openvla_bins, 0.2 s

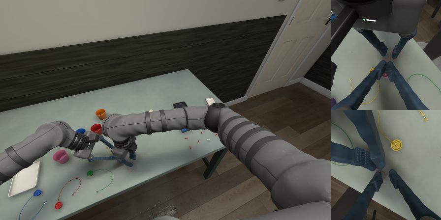R -157 229 640, 0 70 72, 34 -67 66, 18. L -214 201 625, 64 48 60, -19 86 -48, 0. Camera 648, 0 -69 -72

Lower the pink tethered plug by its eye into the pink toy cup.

128 131 131 128 128 128 37 128 128 128 128 128 128 0
